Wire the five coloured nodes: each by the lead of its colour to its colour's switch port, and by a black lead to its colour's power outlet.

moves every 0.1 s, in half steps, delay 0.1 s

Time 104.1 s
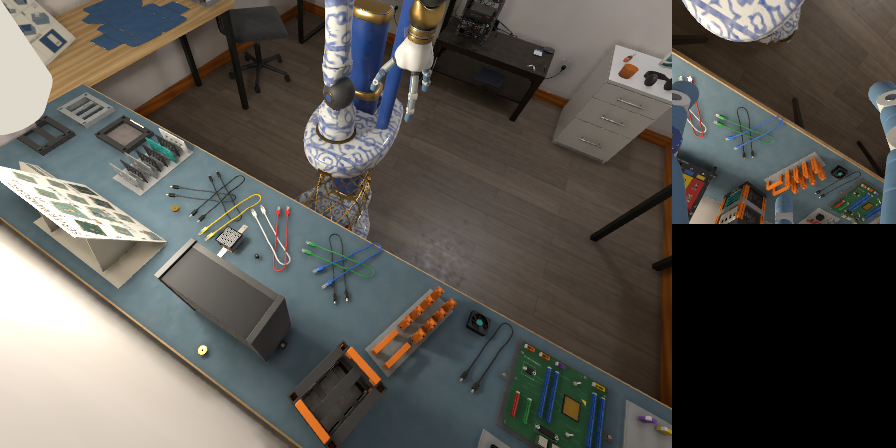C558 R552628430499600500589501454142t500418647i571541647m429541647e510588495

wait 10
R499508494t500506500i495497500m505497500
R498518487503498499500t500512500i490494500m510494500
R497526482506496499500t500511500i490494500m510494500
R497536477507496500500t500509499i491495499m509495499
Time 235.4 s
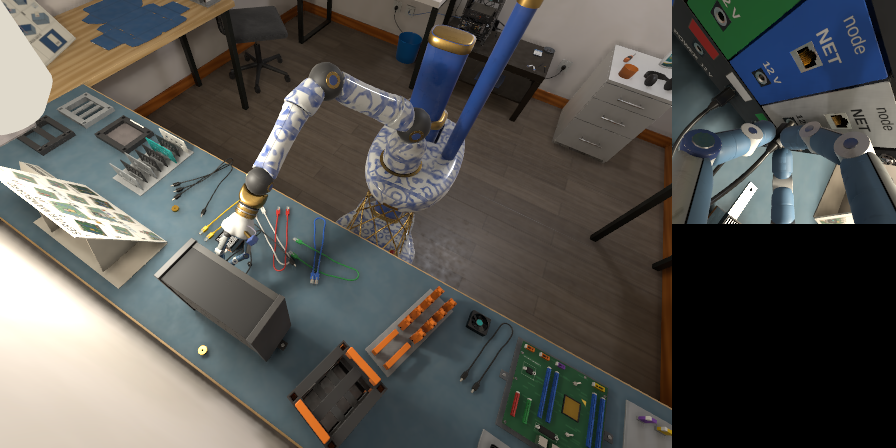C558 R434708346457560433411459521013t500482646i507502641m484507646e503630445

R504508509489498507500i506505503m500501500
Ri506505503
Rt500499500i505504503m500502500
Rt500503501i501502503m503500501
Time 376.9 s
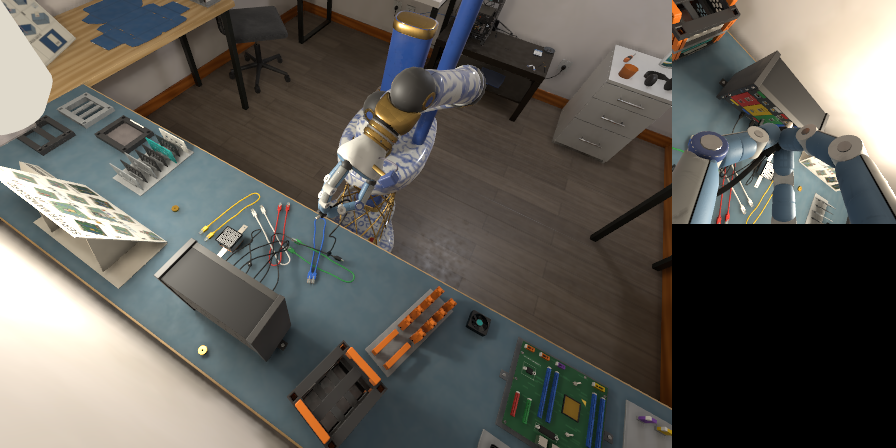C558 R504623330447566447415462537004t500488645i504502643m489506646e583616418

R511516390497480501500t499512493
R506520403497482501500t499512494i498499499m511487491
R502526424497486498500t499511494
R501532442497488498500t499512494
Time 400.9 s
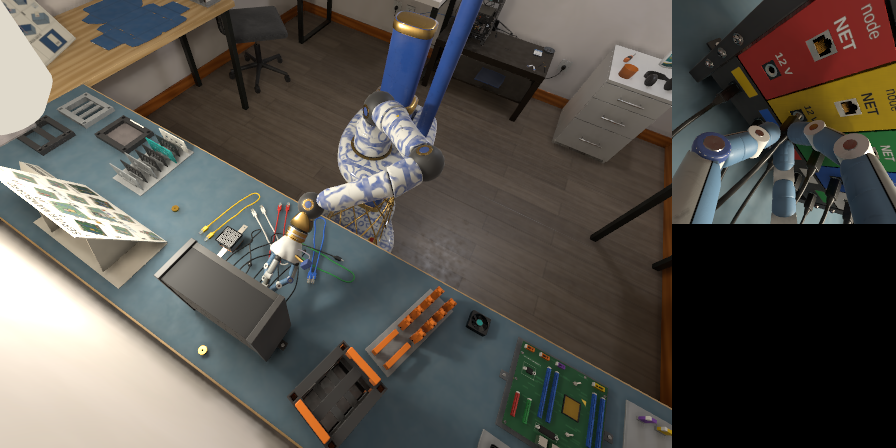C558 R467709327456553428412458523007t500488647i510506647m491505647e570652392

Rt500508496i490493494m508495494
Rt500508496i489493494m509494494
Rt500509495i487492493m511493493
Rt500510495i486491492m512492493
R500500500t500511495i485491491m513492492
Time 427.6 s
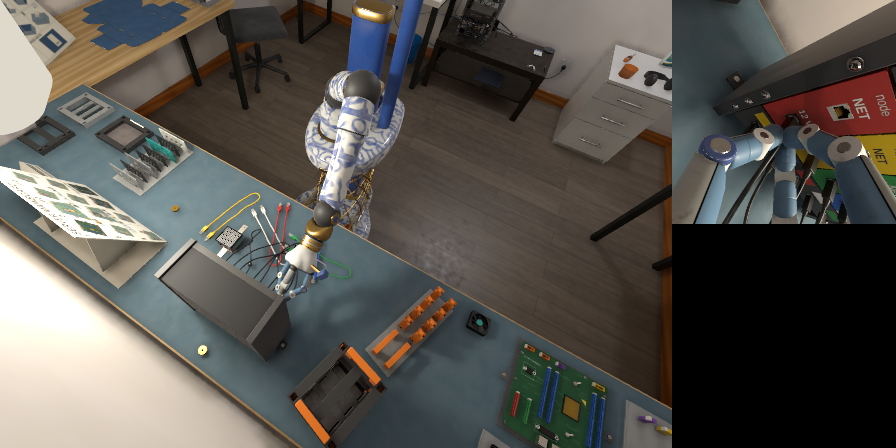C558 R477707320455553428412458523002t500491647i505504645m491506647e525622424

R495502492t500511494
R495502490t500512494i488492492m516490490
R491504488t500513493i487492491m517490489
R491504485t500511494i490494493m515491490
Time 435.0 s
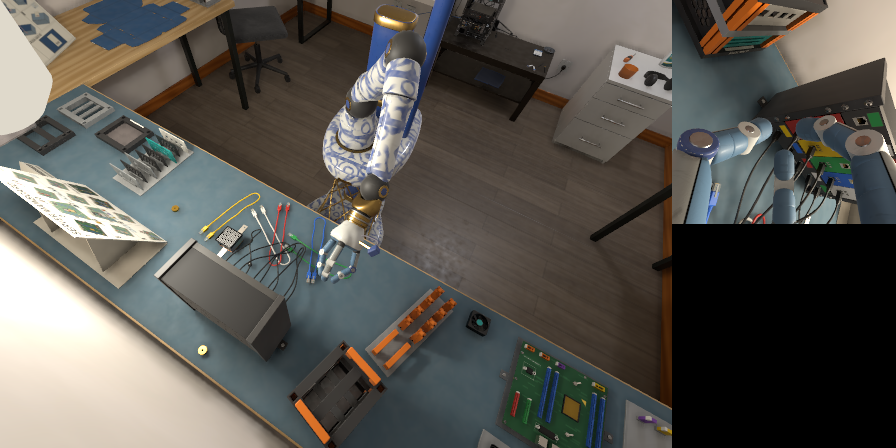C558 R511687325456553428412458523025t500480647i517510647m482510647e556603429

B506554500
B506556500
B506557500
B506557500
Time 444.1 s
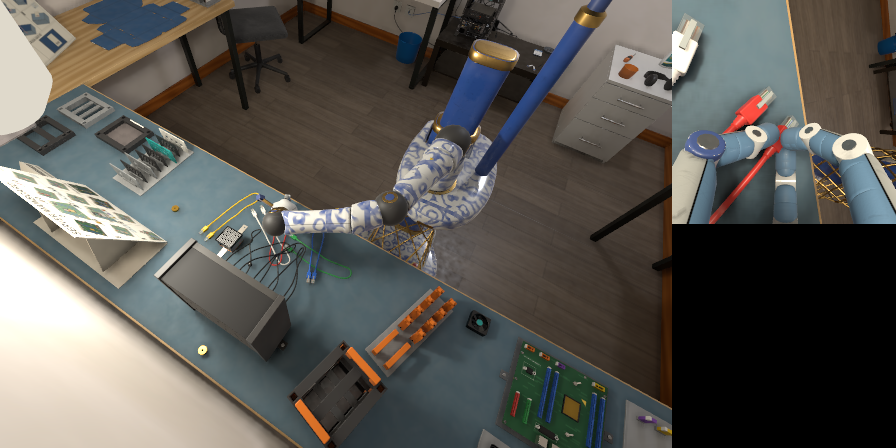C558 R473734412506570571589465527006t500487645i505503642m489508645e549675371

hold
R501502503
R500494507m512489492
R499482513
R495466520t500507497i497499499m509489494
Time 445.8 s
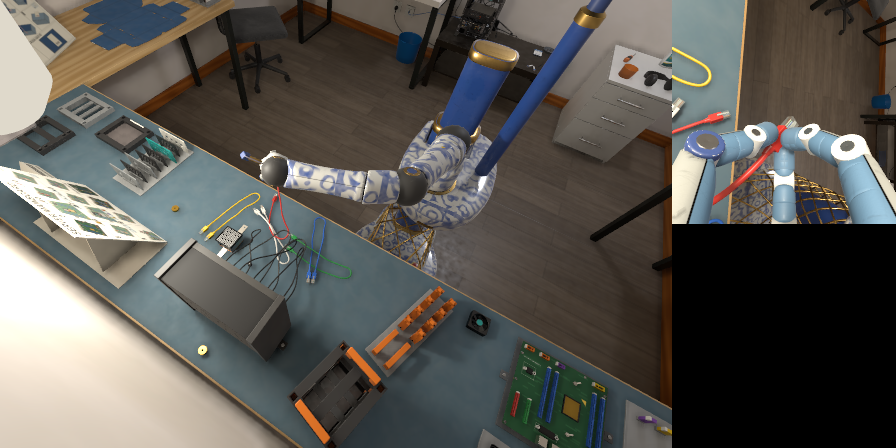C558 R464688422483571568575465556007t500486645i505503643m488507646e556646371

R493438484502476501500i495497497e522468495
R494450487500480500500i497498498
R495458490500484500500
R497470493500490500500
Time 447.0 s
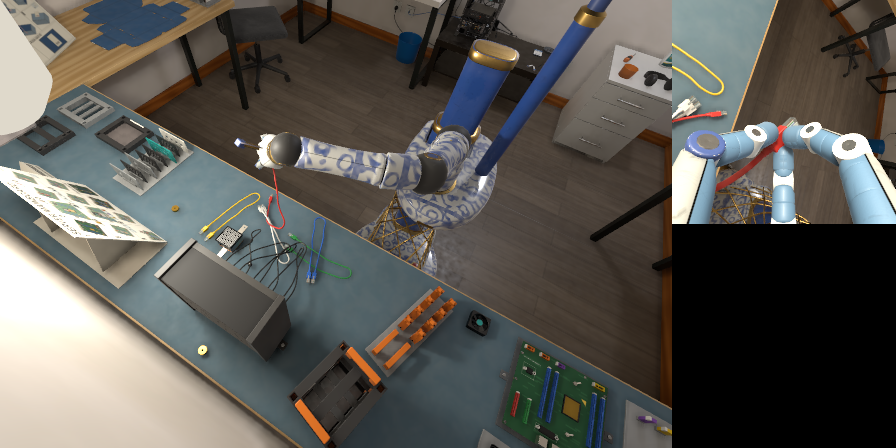C558 R462672418469571563562465570008t500486645i507504644m488507645e562637371

Rt499505498i503501502m504495497
hold
Ri502501501
Ri497499498m505495497
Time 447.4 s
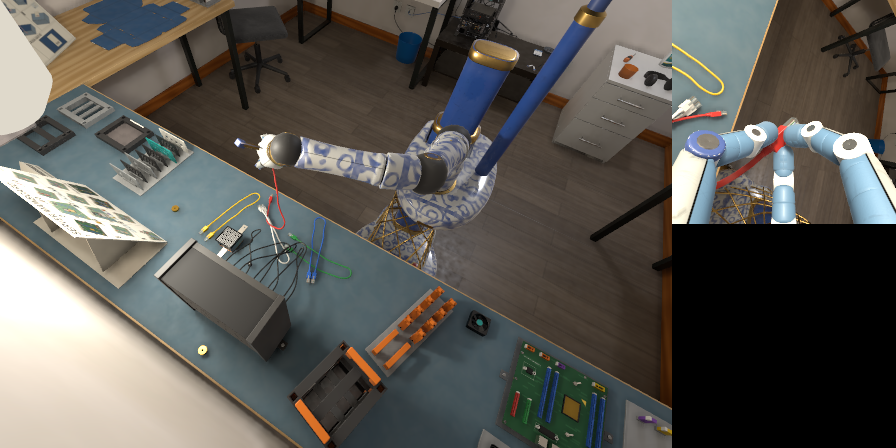C558 R462672418469571563562465570010t500486646i509504645m487507646e562637371

hold
R500496500i499500499m505494497
R499486497500498500500t499506497i497499498m506493496
R499474497500494500500t499507496i495497497m508492495
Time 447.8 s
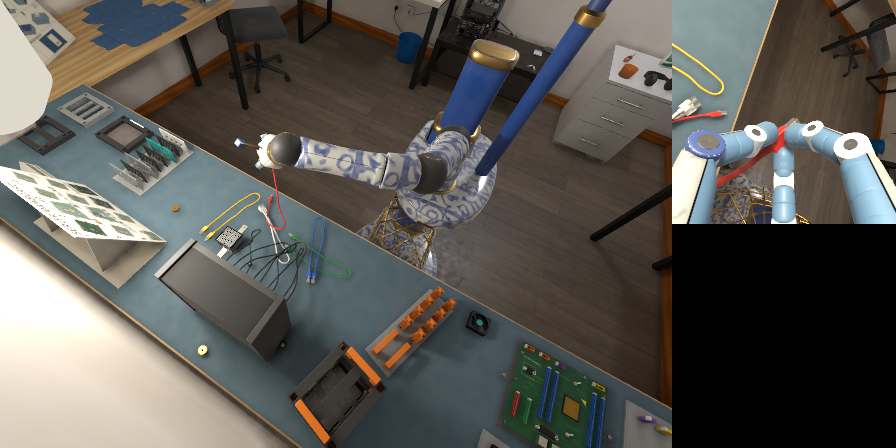C558 R462672418469571563562465570010t500486646i509504644m487507646e562637371

R498458496500490500500t499508496i494497497
R499444494500488500500
R498434492500486500500t499507497
R499428490500484500500
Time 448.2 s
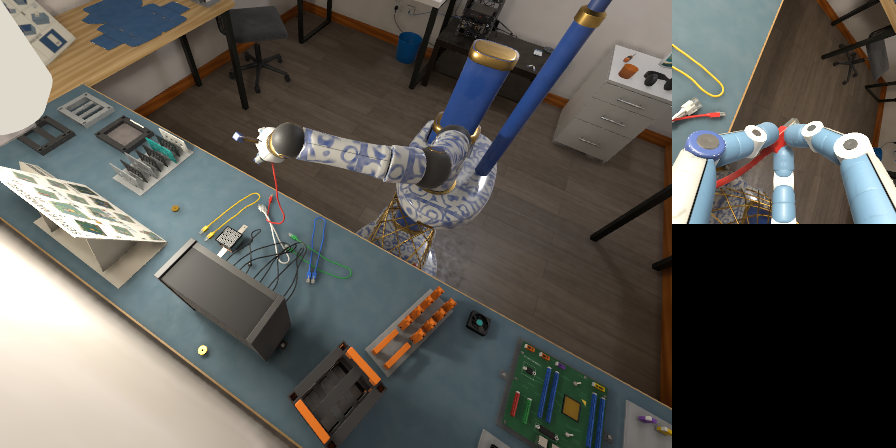C558 R461664417465571561558465574009t500486645i508504644m487507645e563633372

R499426490500482500500
R500426488500480500500
R499426486502480501500t499508496i492496495m510492494
R499426483502480501500t499510495i491495494m511491493
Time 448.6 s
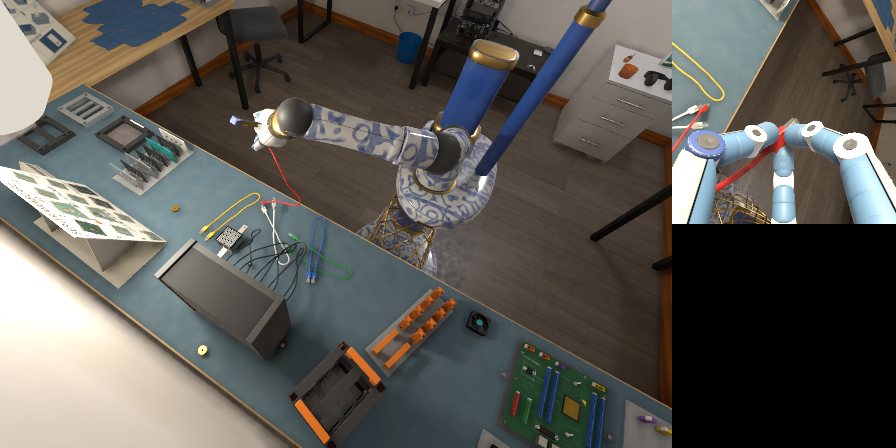C558 R461647414456571556546464581009t500486645i508504644m487507645e567622377

R499428483500480500500t499507496i494497496m508493495
R500430484500478500500t499507497
R502434482500478500500t499507497
R502438482500480500500t499507497
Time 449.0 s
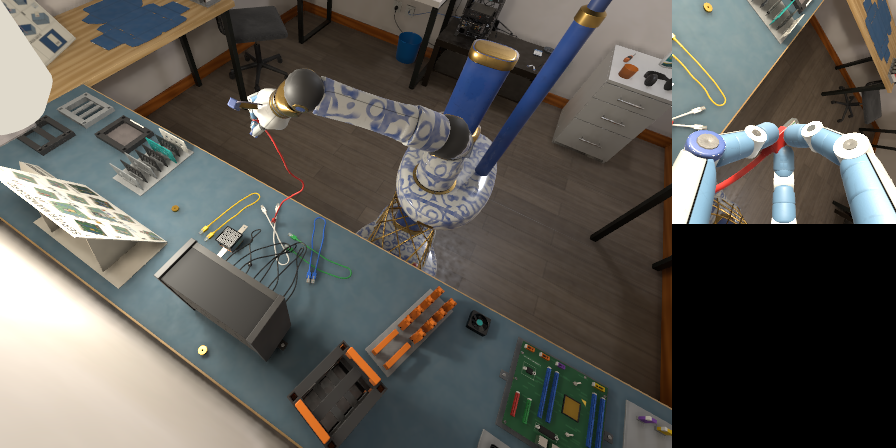C558 R460632410448570549533464587009t500486645i508504644m487507645e570615383

R500448484500484500500
R500460488500486500500
R502472489500490500500t499508496i493496495m509493495
R501480494499494502500t499509495i491495494m510492494
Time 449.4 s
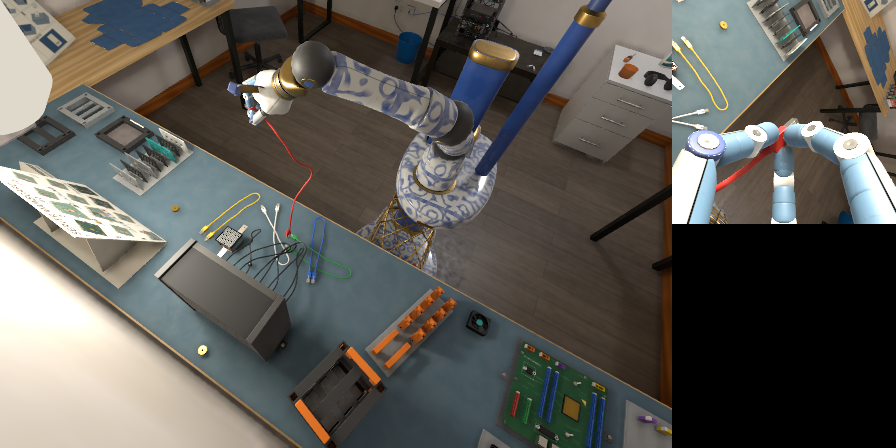C558 R461622407443570542523464590009t500486645i508504644m487507645e570612386

R500488496499496502500t499510495i490494493m512491493
Rt499507497i494496496m508493496
R500500500t499506497
Rt499507497
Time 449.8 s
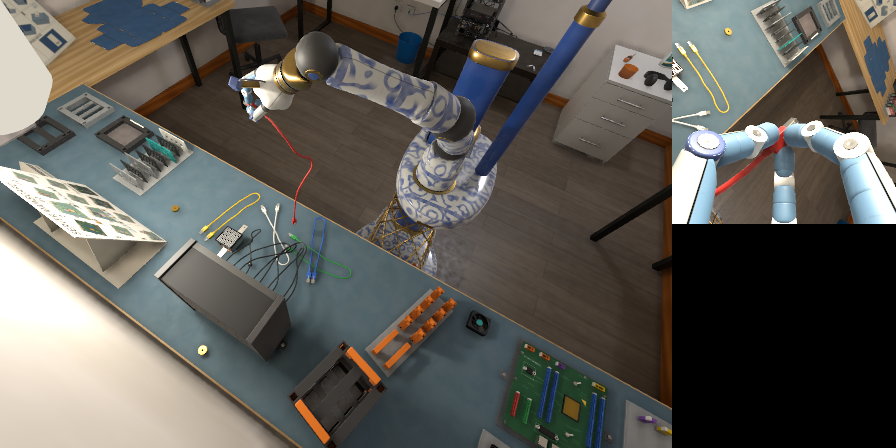C558 R461620406442570541521464591009t500486645i508504644m488507646e571611387

hold
hold
hold
hold
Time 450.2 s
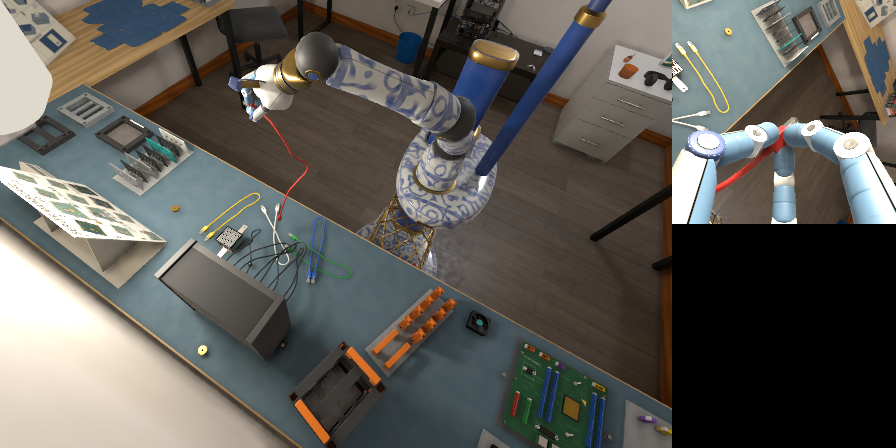C558 R461620406442570541521464591009t500486645i509504644m488507646e571611387

hold
hold
hold
hold
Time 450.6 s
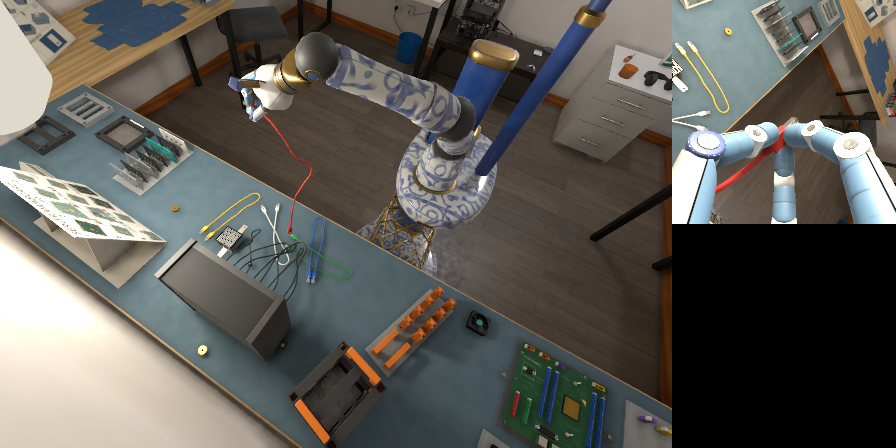C558 R461620406442570541521464591009t500486645i509504644m488507646e571611387

hold
hold
hold
hold
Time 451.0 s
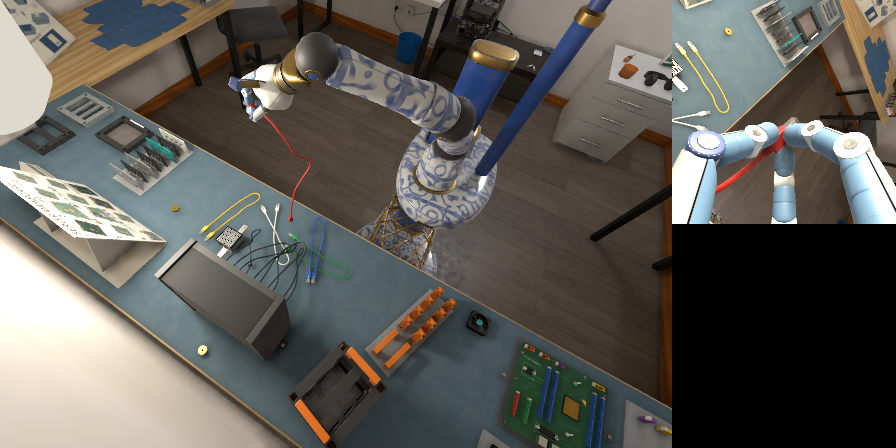C558 R461620406442570541521464591009t500486645i509504644m488507646e571611387

hold
hold
hold
hold
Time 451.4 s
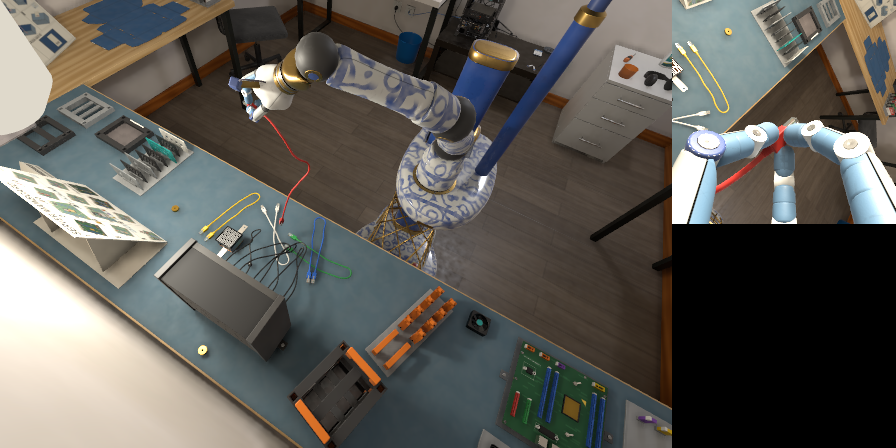C558 R461620406442570541521464591009t500486645i509504644m488507646e571611387

Rt499507497i493497496
hold
hold
hold
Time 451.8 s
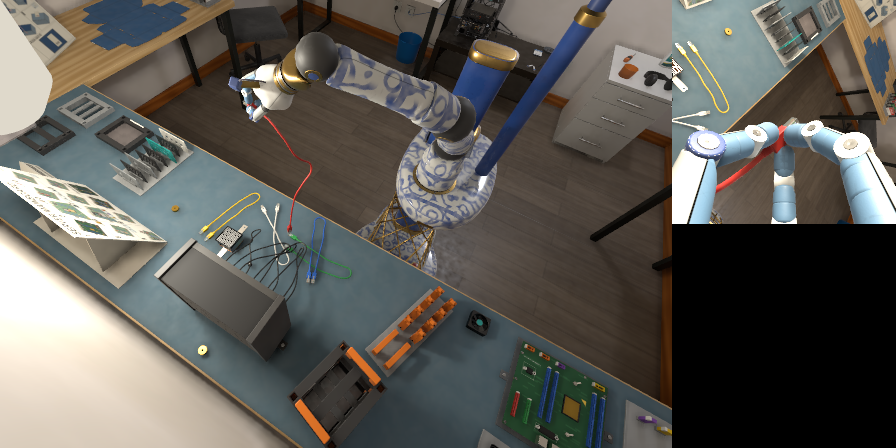C558 R461620406442570541521464591009t500486645i508504644m488507646e571611387

hold
hold
hold
hold
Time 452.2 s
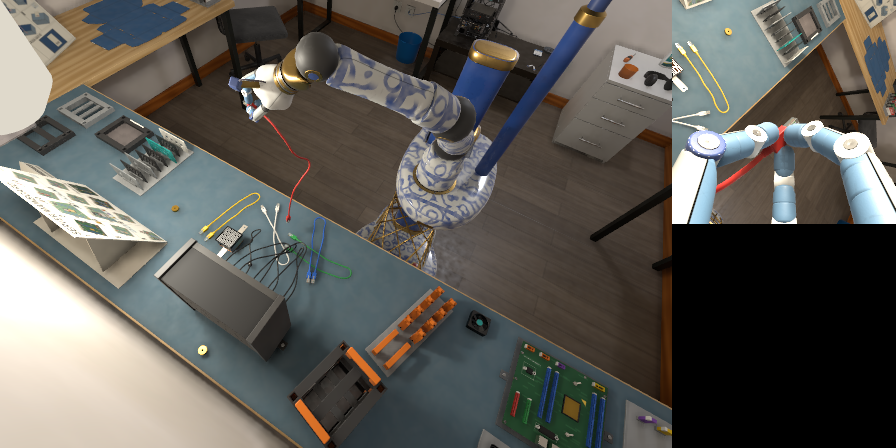C558 R461620406442570541521464591009t500486645i508504644m487507646e571611387

hold
hold
hold
hold
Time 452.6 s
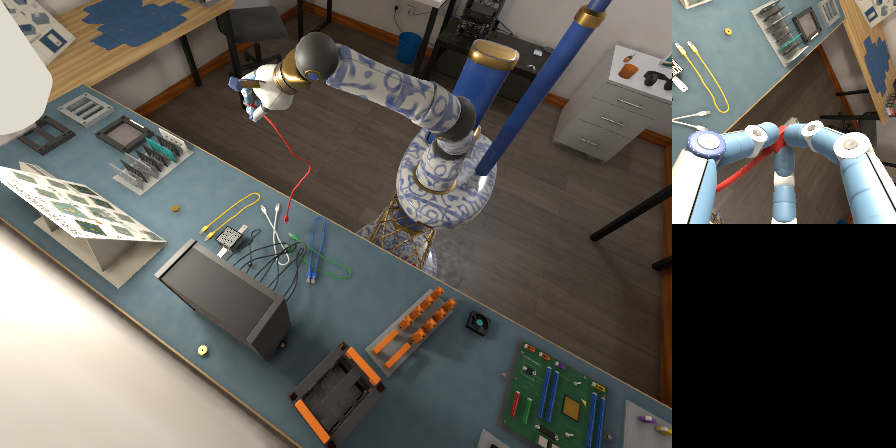C558 R461620406442570541521464591009t500486645i508504644m487507646e571611387

hold
hold
hold
hold
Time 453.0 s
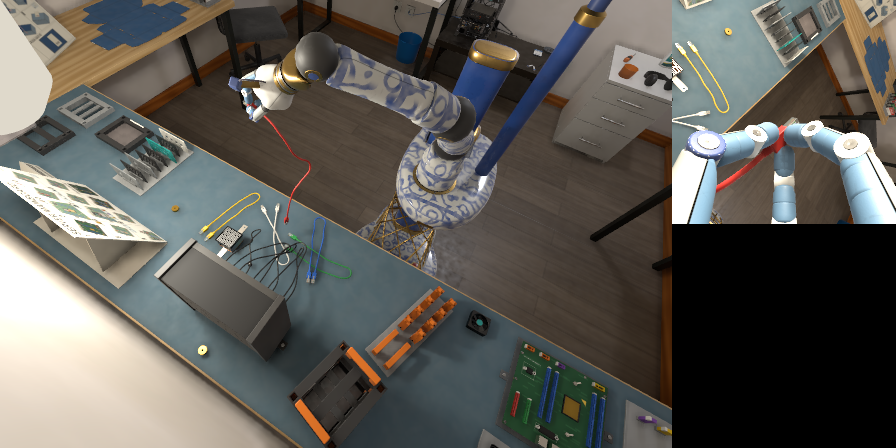C558 R461620406442570541521464591009t500486645i508504644m487507646e571611387

hold
hold
hold
hold
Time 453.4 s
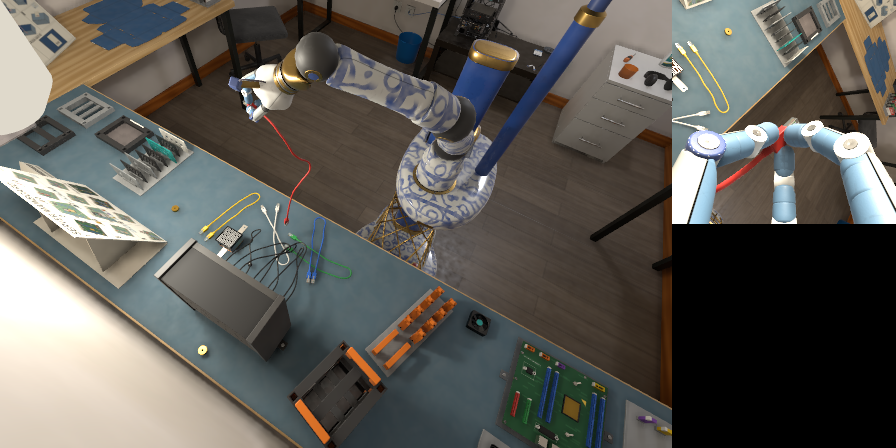C558 R461620406442570541521464591009t500486645i508504644m487507646e571611387

hold
hold
hold
hold
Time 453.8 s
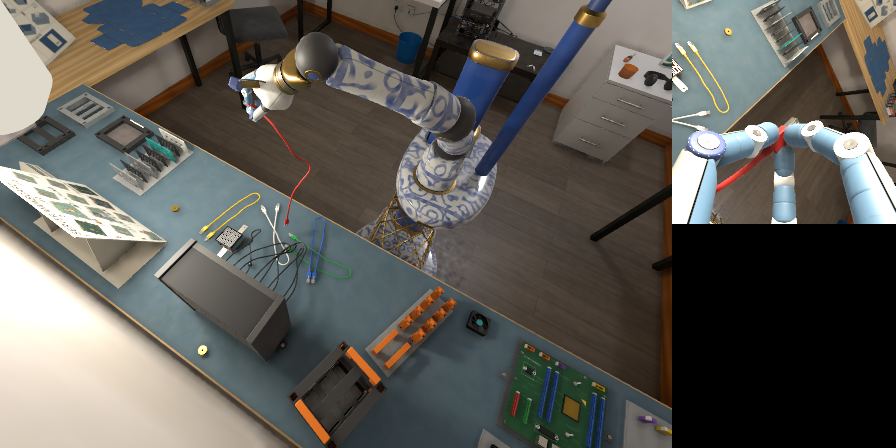C558 R461620406442570541521464591009t500486645i508504644m487507646e571611387

hold
hold
R513500487500494500500
R527498472500486500500e542488488
R540496461500480500500e557484488
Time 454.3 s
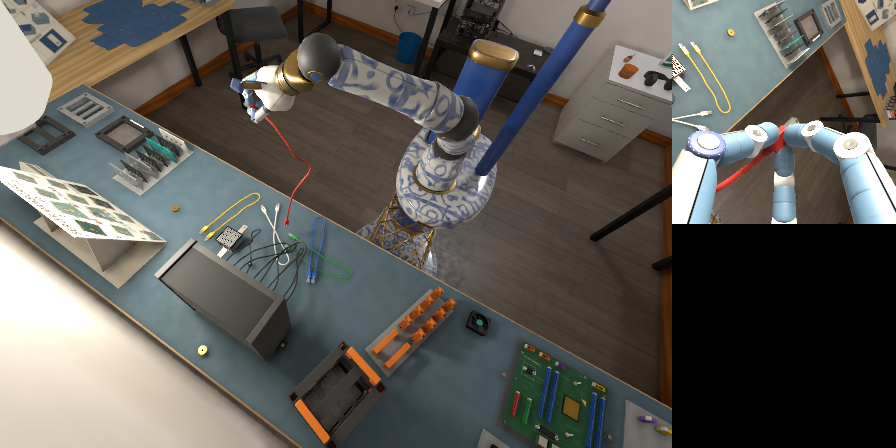C558 R463620404440570538517465592009t500486645i508504644m487507646e575610386

R544498454501478498500e565480493
R554498442500470500500e581472502
R565498428500462500500t499507496i491496494m509493495e594468511
R578496414500458500500t499509495i489496493m510492494
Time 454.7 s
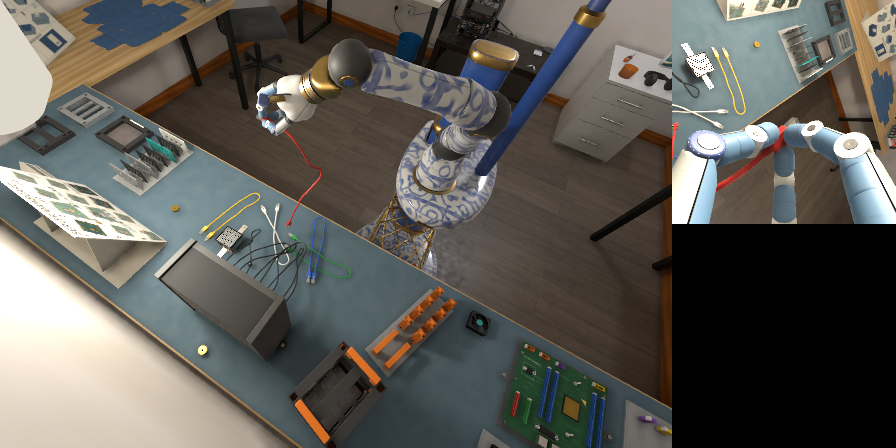C558 R472620393434570527500464593009t500486645i508504644m487507646e587606385

R579498405500454500500t499510495i488495492m512491493
R578500400500452500500t499510495i487494492
R574498398501450498500t499510495
R571498396501450498500t499509495
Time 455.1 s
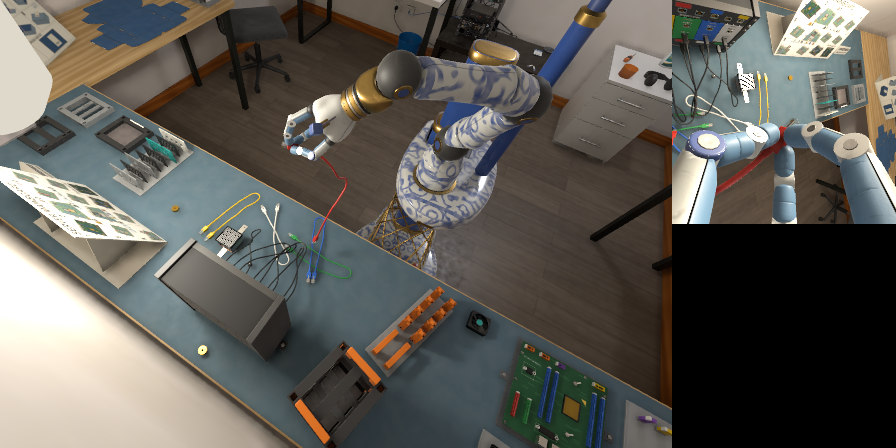C558 R490620369428570500464464586009t500487645i508504644m488508646e609598393

R565500394498450499500
R558500390498450499500
R552502389500448500500
R543504383500448500500
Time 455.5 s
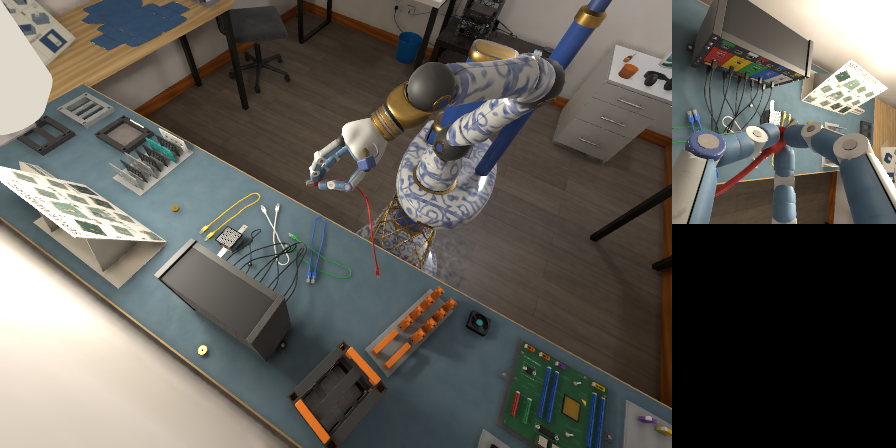C558 R502621346433570474436463567008t500487644i508504644m487508646e613595401

R535506381498450499500
R523508385498452499500
R514512389498454499500
R507516401498460499500
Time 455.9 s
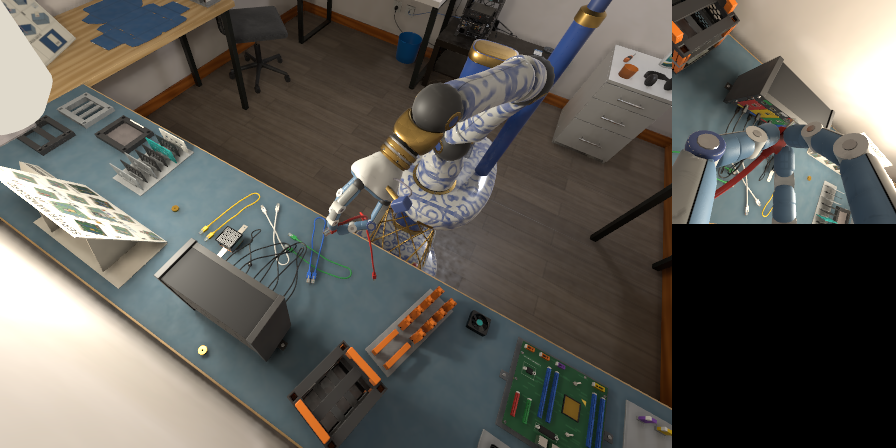C558 R508622321446570453417463542008t500487644i508504644m487508646e605596398

R501522414498466499500
R499528433498474499500
R498532450498480499500
R498540468498486499500t499509496i487494491m513491493
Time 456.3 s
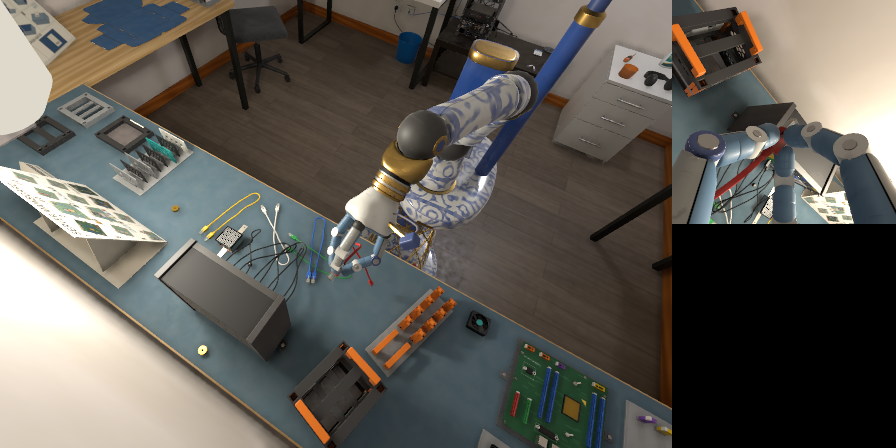C558 R509628305456570443410464524008t500487644i508504644m487508646e598600391

R499546483498492499500t499507497i490495493m511493494
R500560493t499506498i491496494m510494495e506502494
R498574499500498500500t499505498i492497495m509494496e509502496
R497580505t499506498
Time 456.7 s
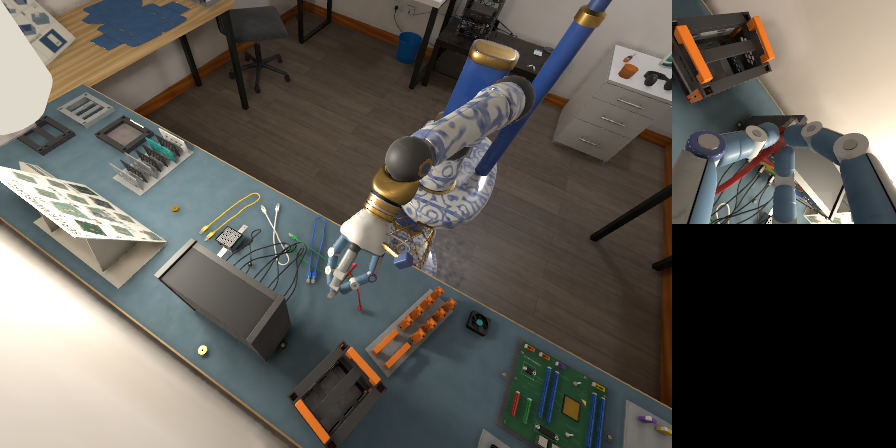C558 R509640302459570441409464521009t500487645i508504644m488508646e598600390

R494576513t499506497i491496494m509493495
R492564521t499508496i489495493m511492494
R489554529t499506497i492496495m509494495
R478548543t499506497i491496494m510494495
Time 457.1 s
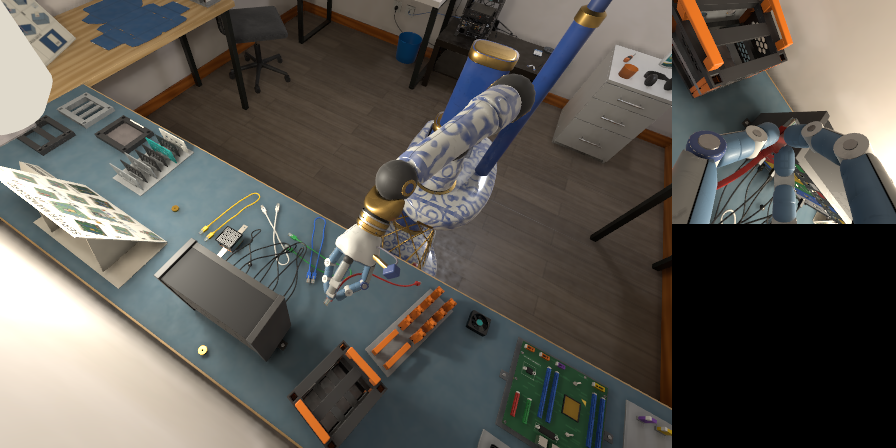C558 R508654306459570441409464520009t500487645i508504644m487508646e597599392

R467548557500502500500t499505497i492496495m509494495
R458556565t499505497
R449562567t499505497
R445568560
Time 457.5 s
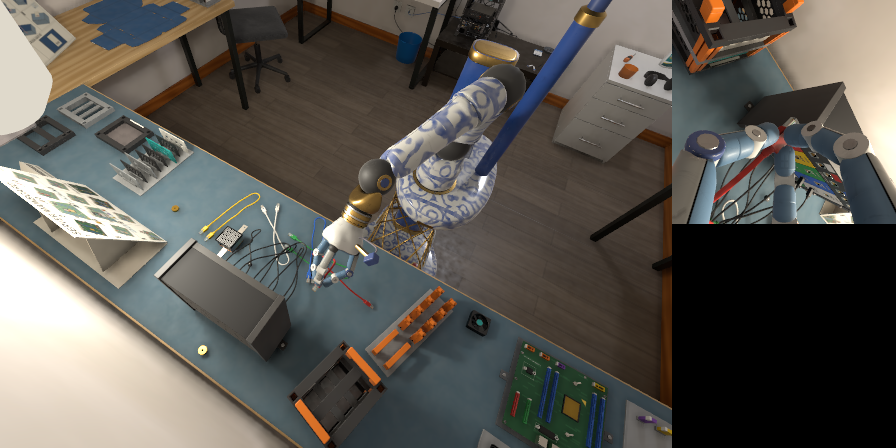C558 R499666319459569441409464521009t500486645i508504644m488508646e590598397

R445574548e451516491
R449572534e452522482
R452570520
R455562508
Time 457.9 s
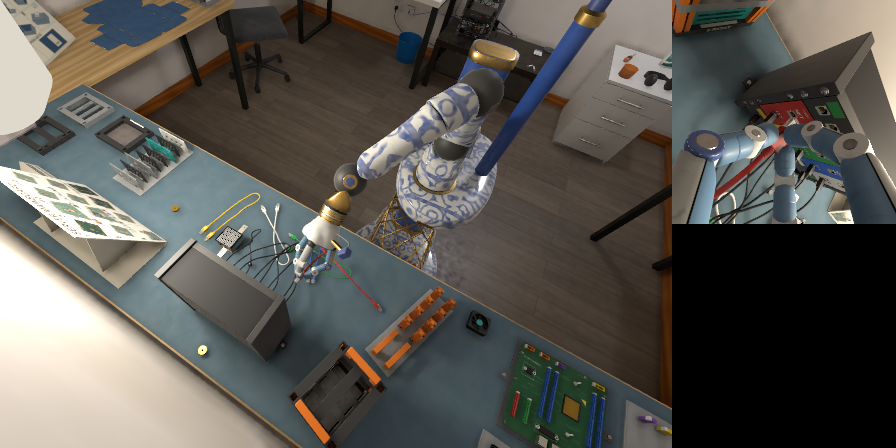C558 R488681326459569441409464521009t500486645i508504644m488508646e580602395

R460556497t499507497i490496493m510493494
R466550486t499508496i488495492m511492493
R470542479t499507497i490496493m510493494
R479530478500500500500t499508496i488495492m511492494
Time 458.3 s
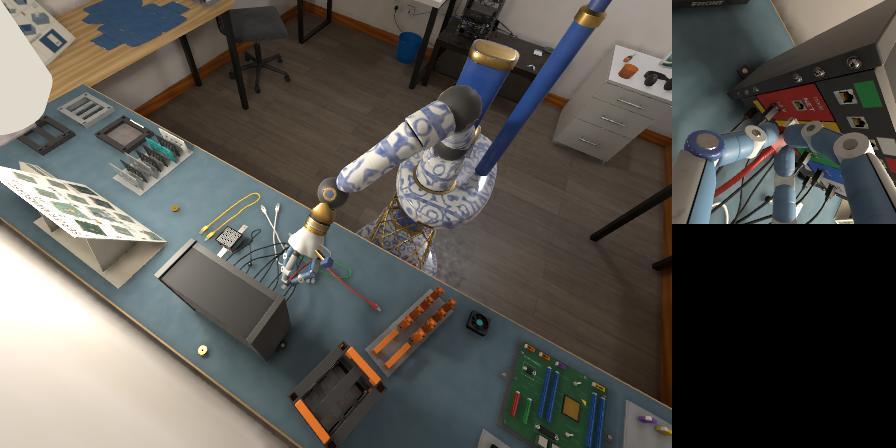C558 R481692324459569441409464521009t500486645i508504644m488507645e571609389

R484518483t499507497i490496494m509493495
R492508490t499506498i491497495m508494496
Rt499506498
Rt499506498
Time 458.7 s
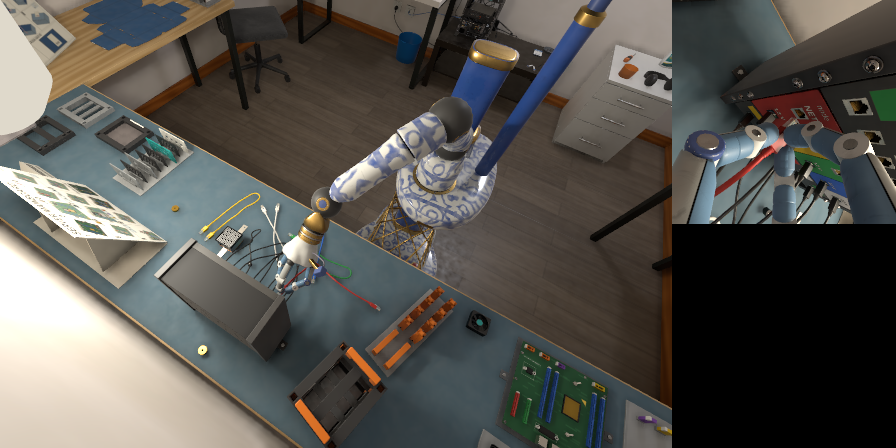C558 R478695321459570441409464521009t500486645i508504644m488507646e569612387

hold
hold
hold
hold
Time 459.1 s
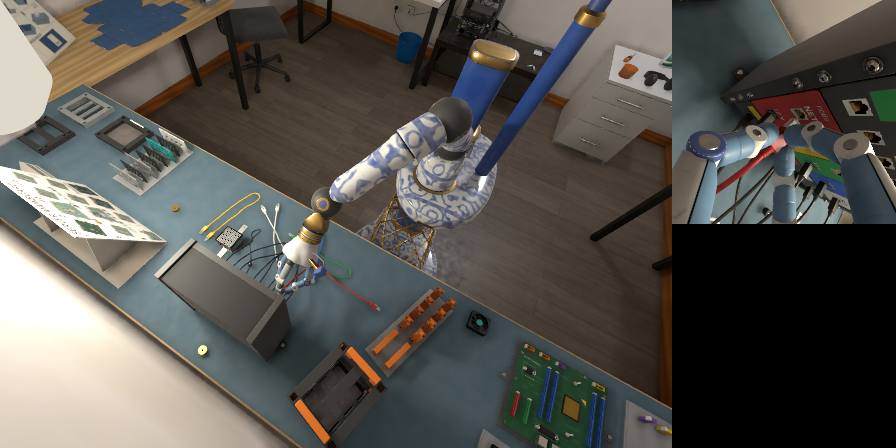C558 R479694321459569441409464521009t500486645i508504644m488508646e569612387

R497498493509494496500
R491496488520488491500
R489498487522488490500
R494500491516492493500
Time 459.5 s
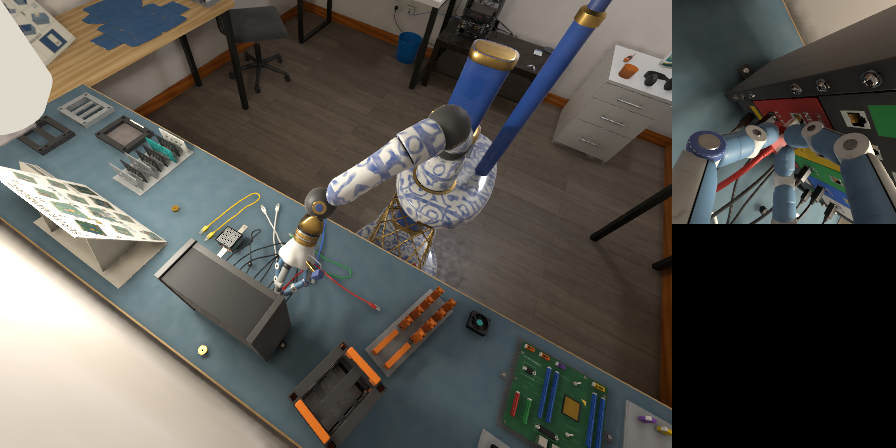C558 R477694320466577447406467511009t500486645i508504644m488508646e568616382

R498500496509496496500
hold
hold
hold
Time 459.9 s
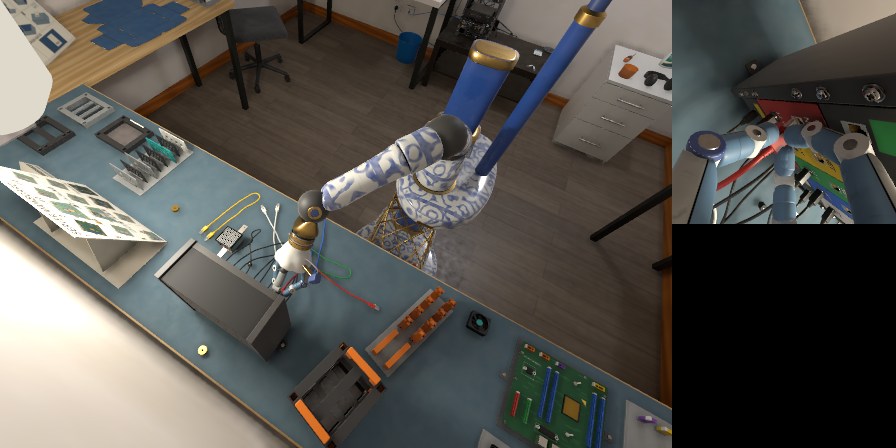C558 R477695319468580450406468508009t500486645i508504644m488508646e568618381

hold
hold
hold
R498498499
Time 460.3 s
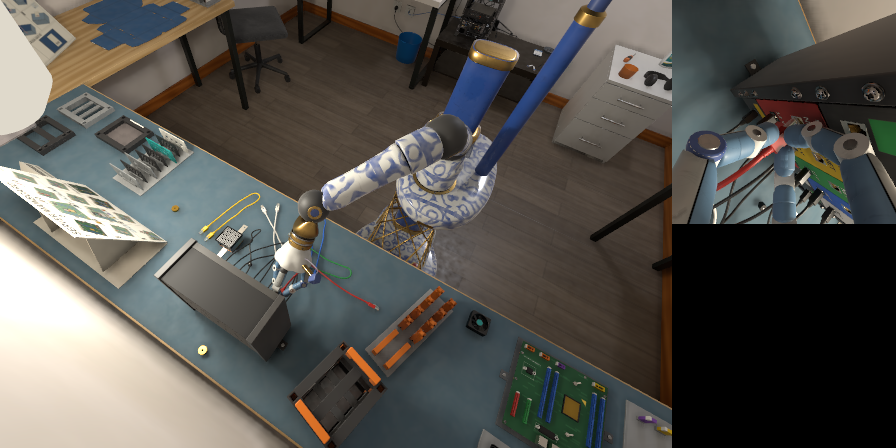C558 R477695319468580449406468508009t500486645i508504644m488508646e568618381

R498498496
R498500496
R497500493
R497500493
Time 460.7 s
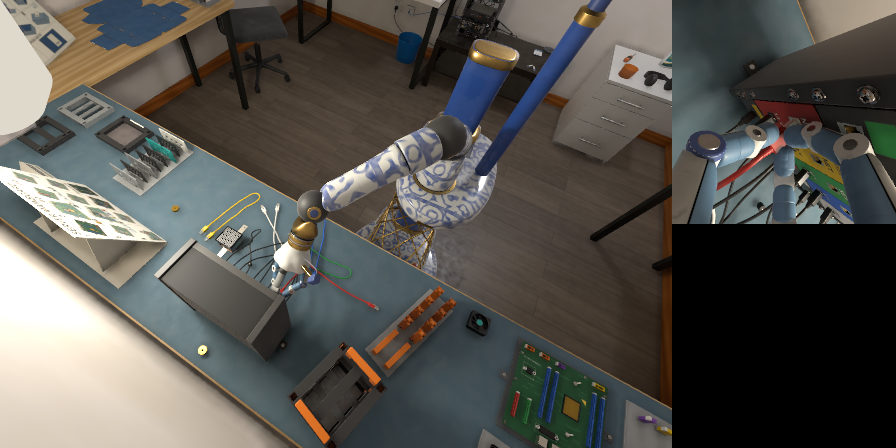C558 R477694319468580450406468508009t500486645i508504644m487507646e567619380

Rt499507496i491496494m509494495
R498500496t499508496i490495493m511494494
Rt499509495i488494492m513493493
Rt499510495i488494491m513492493
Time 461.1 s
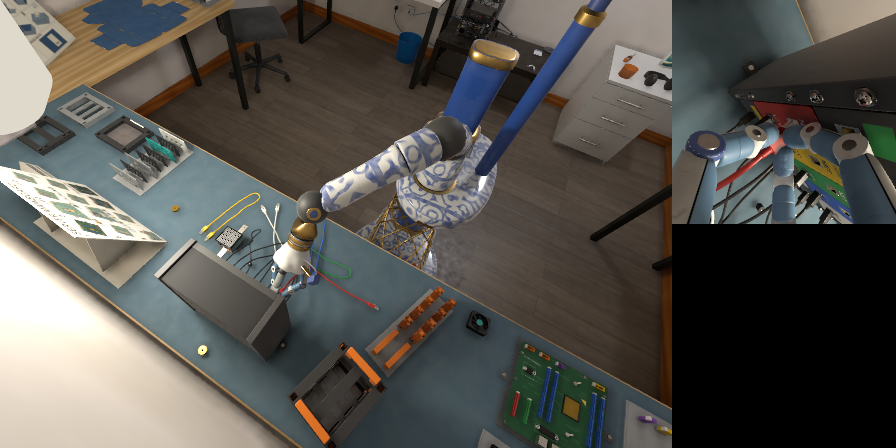C558 R476694318468580449406468509008t500486645i507504644m487507646e567619380

Rt499510495
Rt499510495
Rt499510495
Rt499510495m514493493
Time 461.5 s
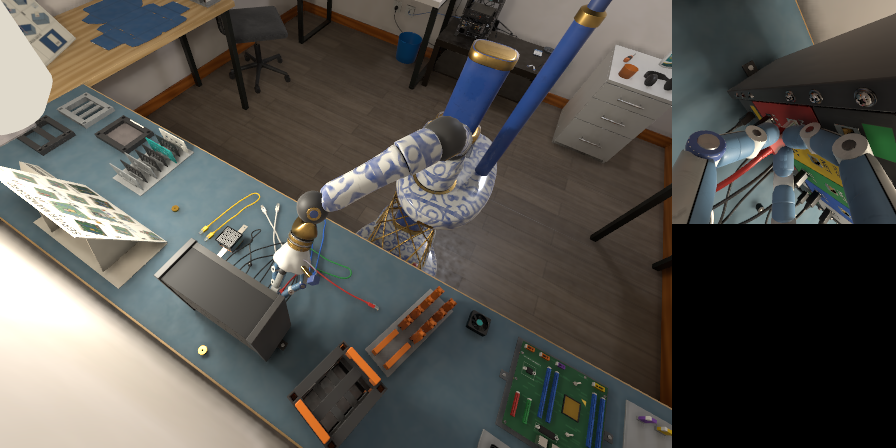C558 R476694318468580449406468509008t500487645i507504644m487507646e567619380

Rt499510495
R502500501t499510495
R505500508t499509495
R508500510t499509495
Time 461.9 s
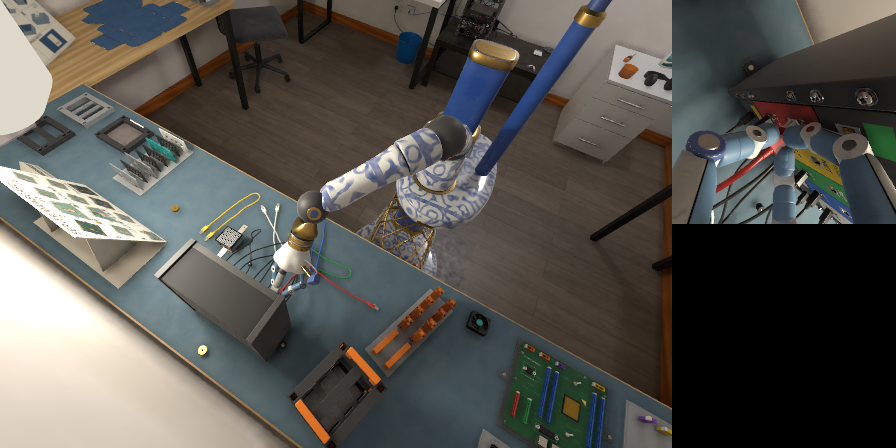C558 R477694319468580449406468508008t500487645i507504644m488508646e568618381

Rt499505498i492496495m508494496
R501500503501498498500t499505498
R499500502t499505498
Rt499506497
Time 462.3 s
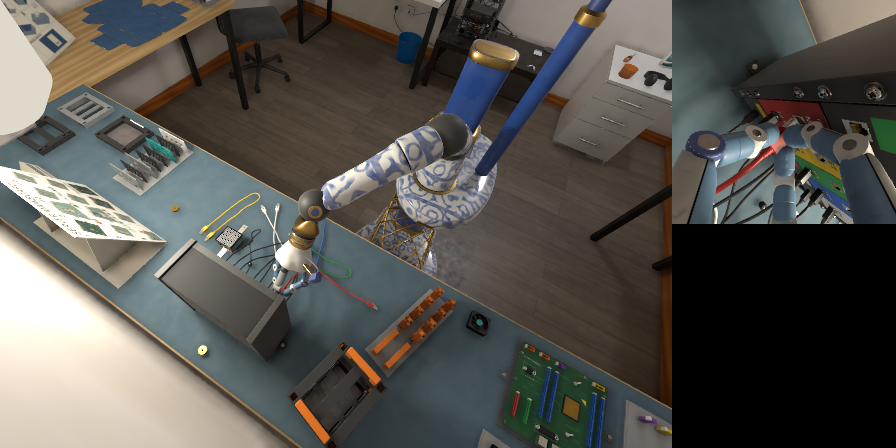C558 R477695320469580449405468508009t500487645i508504644m487508646e567618381

hold
hold
R499502497500504504500
R498502496498506508500
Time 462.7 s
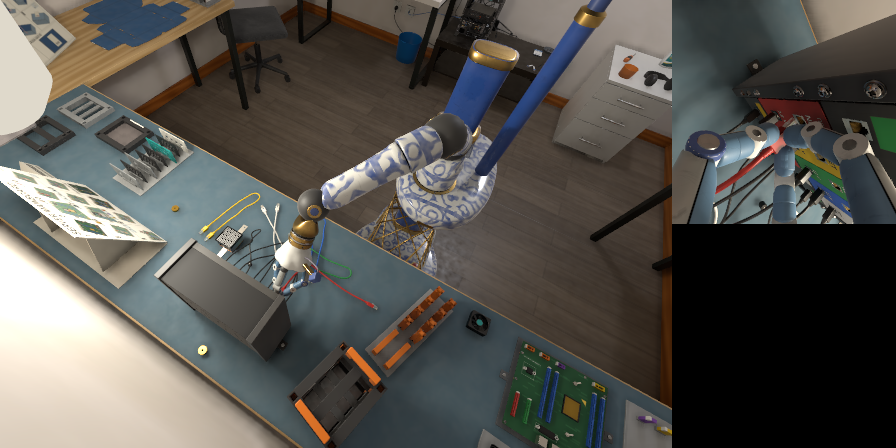C558 R477694320469580449406468508009t500487645i508504644m487508646e568618381

hold
hold
hold
hold
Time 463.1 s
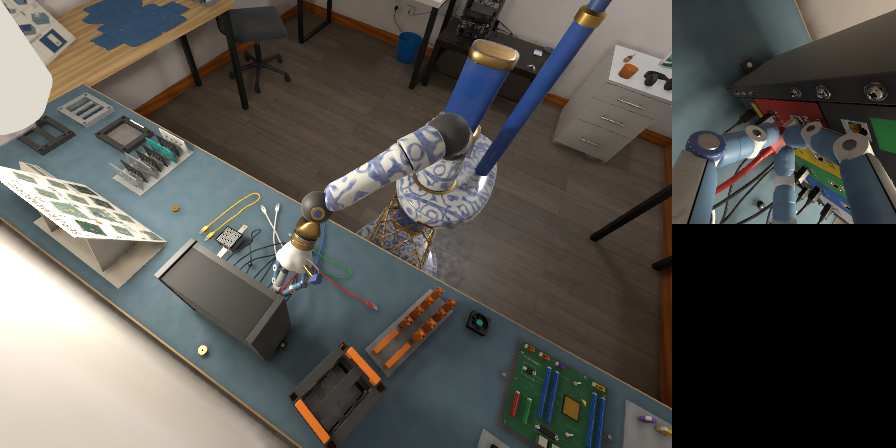C558 R477695319465579449407465510009t500487645i508504644m487508646e569617381

R500502500497500501500
R498502499
R498500496497500501500t499505497
R499500494
